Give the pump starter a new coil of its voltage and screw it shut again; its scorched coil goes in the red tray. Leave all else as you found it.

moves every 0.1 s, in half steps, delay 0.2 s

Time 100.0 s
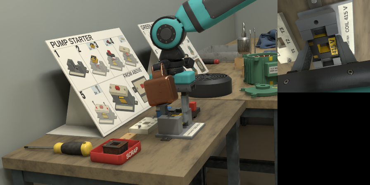C512 R518575509500600500590500456045

R502510501
R501508498
hold
R503498499
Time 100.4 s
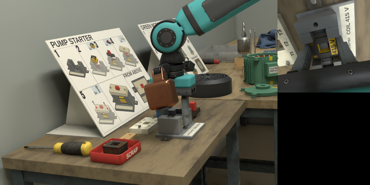C512 R518577509500600500590500456045

R502496501
hold
hold
hold
hold
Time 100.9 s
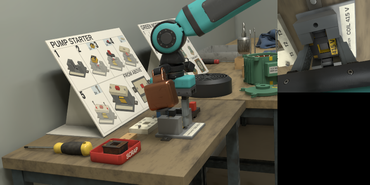C512 R518577509500600500590500456045

R501498498500500500514
hold
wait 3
R502480501
R502452501
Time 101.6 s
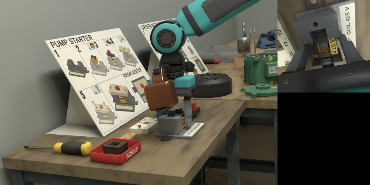C512 R518577509501600500590500456059

R507426508
R514414521
R528426547
R543454579499500502476
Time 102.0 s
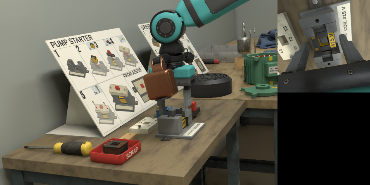C512 R518569509500600500590500456059

R556478604
R562488613
R558498600
R547514581
